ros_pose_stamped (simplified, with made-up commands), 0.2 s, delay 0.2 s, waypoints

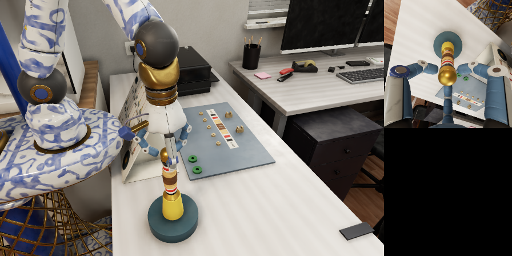R 337 -256 238, 0 0 -100, -4 100 0, 41, tips 0 -29 133, 25 14 133, -24 14 132. Base. Camera 284 -670 607, 21 79 -57, 96 -27 -1
pose: {position: {x: 0.3370, y: -0.2558, z: 0.2379}, orientation: {x: -0.018, y: 1.000, z: -0.001, w: 0.001}}
gripper: {position: 0.0407}
thumb: {thumb_x: 0.0000, thumb_y: -0.0287, thumb_z: 0.1328}
index: {index_x: 0.0246, index_y: 0.0141, index_z: 0.1328}
middle: {middle_x: -0.0243, middle_y: 0.0141, middle_z: 0.1322}
base: {forward: 0.0000, left: 0.0000, turn_left: 0.000}

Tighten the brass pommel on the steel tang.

pose: {position: {x: 0.3365, y: -0.2553, z: 0.2370}, orientation: {x: -0.016, y: 1.000, z: 0.000, w: 0.001}}
gripper: {position: 0.0183}
thumb: {thumb_x: 0.0000, thumb_y: -0.0233, thumb_z: 0.1312}
index: {index_x: 0.0173, index_y: 0.0103, index_z: 0.1306}
middle: {middle_x: -0.0182, middle_y: 0.0103, middle_z: 0.1309}
base: {forward: 0.0004, left: 0.0003, turn_left: -0.001}
